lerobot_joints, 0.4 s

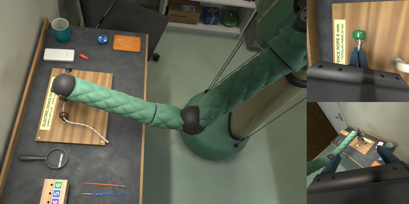R joints 54 24 -34 140 -122 89 27, 575 36 572, 46 72 -51, 84 -54 0, 110. L joints 30 25 -5 75 44 -92 89, 892 430 56, 20 -33 -92, -98 -1 -21, 4. Torso joints 841. Camera 556 960 1108, -3 -49 -87, -97 -19 14
{"right_j1.pos": 54.4, "right_j2.pos": 23.7, "right_j3.pos": -34.1, "right_j4.pos": 139.8, "right_j5.pos": -121.7, "right_j6.pos": 89.2, "right_j7.pos": 27.4, "right_grip.pos": 100, "left_j1.pos": 30.2, "left_j2.pos": 24.7, "left_j3.pos": -4.9, "left_j4.pos": 75.2, "left_j5.pos": 44.0, "left_j6.pos": -92.4, "left_j7.pos": 89.4, "left_grip.pos": 4, "t1.pos": 840.6}

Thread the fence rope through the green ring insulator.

{"right_j1.pos": 54.4, "right_j2.pos": 23.6, "right_j3.pos": -34.1, "right_j4.pos": 139.8, "right_j5.pos": -121.7, "right_j6.pos": 89.2, "right_j7.pos": 27.5, "right_grip.pos": 100, "left_j1.pos": 30.4, "left_j2.pos": 23.7, "left_j3.pos": -5.5, "left_j4.pos": 75.6, "left_j5.pos": 43.3, "left_j6.pos": -92.4, "left_j7.pos": 90.4, "left_grip.pos": 0, "t1.pos": 840.6}
